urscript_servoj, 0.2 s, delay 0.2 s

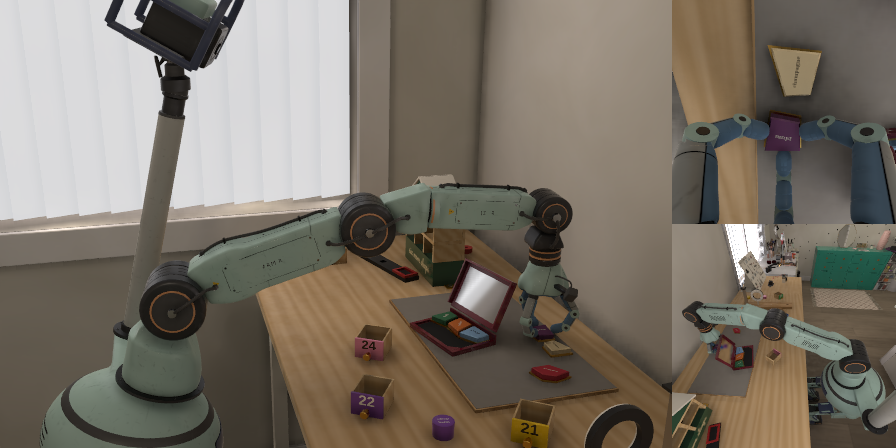R joints 7 51 30 1 84 -162, 681 -79 779, 2 -1 -100, -91 41 -2, 34, tips 0 -26 132, 22 14 132, -20 11 132. Torso joints 52. Base. Camera -23 -1342 1467, 21 93 -31, 97 -23 -1
servoj([0.1185, 0.8835, 0.5284, 0.0229, 1.4732, -2.8355])
rq_move(194)
set_thumb([0.000, -0.026, 0.132])
set_index([0.022, 0.014, 0.132])
set_middle([-0.020, 0.011, 0.132])
set_torso([0.052])
set_base([0.000, 0.000, 0.0000])

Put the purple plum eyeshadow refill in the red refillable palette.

servoj([0.1204, 0.8863, 0.5024, 0.0236, 1.4960, -2.8368])
rq_move(221)
set_thumb([0.000, -0.021, 0.130])
set_index([0.016, 0.006, 0.127])
set_middle([-0.015, 0.009, 0.130])
set_base([0.000, 0.000, -0.0001])
